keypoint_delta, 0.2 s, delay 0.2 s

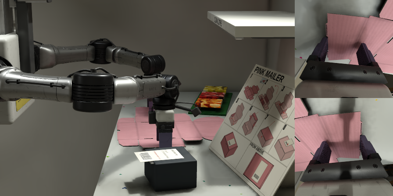R 50 471 1467, 0 100 -4, 7 -4 -100, 75. L 20 469 1895, 0 100 4, 7 4 -100, 75. Base. Camera 502, 0 22 98, 100 0 0

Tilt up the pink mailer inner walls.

R496480550504510451504478465 L504481449495510551497477538 B500500500
